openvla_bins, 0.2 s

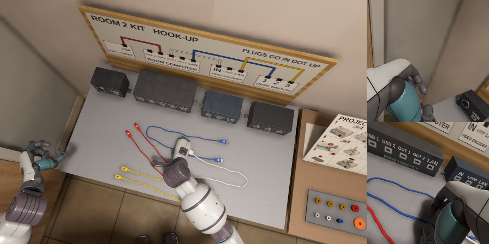R -24 141 1162, -13 23 97, 43 -86 26, 6, tips 24 39 133, 27 77 135, 9 54 93. L -478 94 889, 34 -42 84, 89 45 -13, 14, tips 24 -34 134, 26 -82 136, 9 -55 93. Base. Camera 1160, 0 -28 -96

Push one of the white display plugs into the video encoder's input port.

128 129 133 127 128 127 15 128 128 128 128 128 128 128 128 128 128 128 128 128 128 128 29 128 128 128 128 128 128 128 128 128 128 128 128
